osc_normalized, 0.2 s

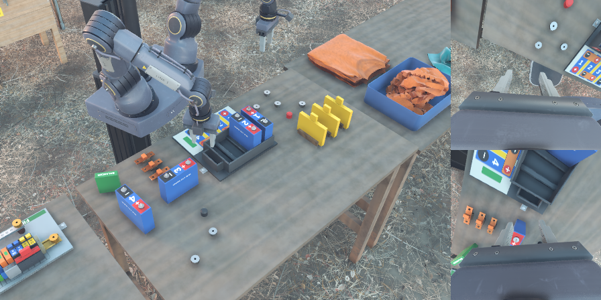R 414 -231 167, -2 8 -100, 97 23 0, 54. L 371 330 217, 0 0 -100, 0 -100 0, 58. Base. Camera 994 -1105 1213, -34 60 -72, 87 49 0

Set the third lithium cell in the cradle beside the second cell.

[-0.068, -0.220, -0.017, -0.042, -0.010, -0.281, 0.02, 0.000, -0.002, 0.001, 0.000, 0.000, 0.000, -0.05, 0.000, 0.000, 0.000]
